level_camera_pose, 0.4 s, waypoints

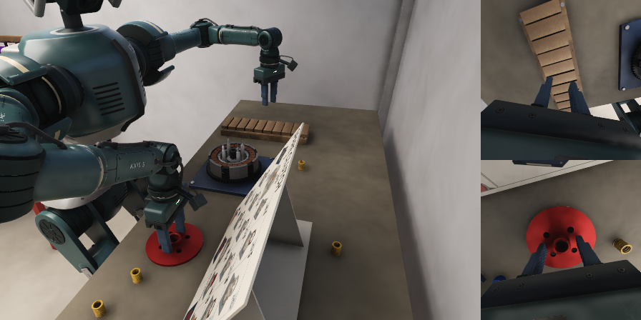R -165 510 508, -1 100 -1, -29 -1 -96, 56. L 91 394 1050, 0 100 0, -72 0 -69, 32. Base. Camera 531, -2 52 85, 100 3 0
R459627377499600499471499404056 L523599513500600500428500431032 B500500500

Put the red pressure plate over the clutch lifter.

R459628377499600499471499404004 L523599513500600499427500431032
